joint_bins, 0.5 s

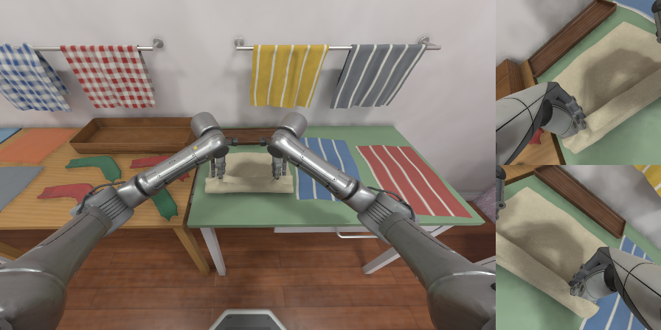R joints 44 27 -41 102 41 -105 57, 619 -116 872, -41 0 -91, 91 -1 -41, 0, tips 18 45 135, 27 56 136, 7 57 136, -11 52 132. L joints 47 29 -45 102 45 -102 59, 620 110 870, -41 1 -91, -91 0 41, 0, tips 18 -47 134, 25 -60 135, 9 -56 137, -11 -52 132. Torso joints 727. Base. Head 0 46. Camera 137 0 1427, 69 0 -72, 0 -100 0

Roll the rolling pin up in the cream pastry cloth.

139 121 128 93 141 132 115 0 128 128 128 128 128 128 128 128 128 128 128 128 138 120 128 92 141 133 114 0 128 128 128 128 128 128 128 128 128 128 128 128 128 128 128 128 128 128
